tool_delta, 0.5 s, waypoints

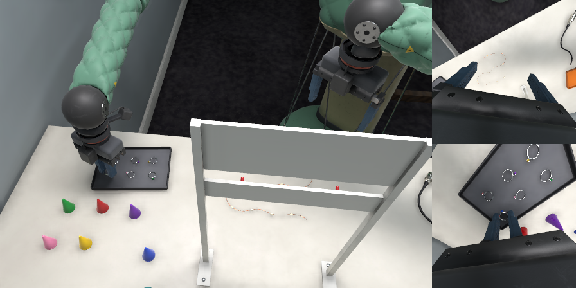R -271 709 475, -3 100 -5, 88 0 -48, 19. L 250 524 499, 0 100 0, 71 0 -70, 110. Camera 746, 0 79 62, 100 1 0

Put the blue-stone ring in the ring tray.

R501499505500500500494 L500500500500500500500
